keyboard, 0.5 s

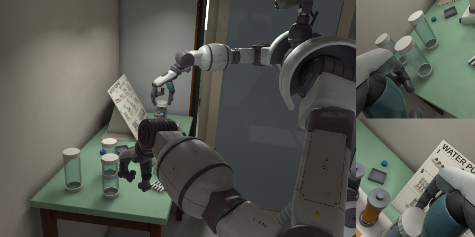R -58 461 1491, 2 100 -2, -98 1 -19, 32, tips 20 21 153, 22 94 154, 9 54 80. L -106 529 809, 0 100 0, 74 0 -67, 18, tips 24 -31 133, 25 -86 136, 9 -54 93. Base. Camera 663, 2 34 94, 100 -6 0

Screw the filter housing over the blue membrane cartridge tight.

R> f1 w1 e42 x15 middle 0 1 -1
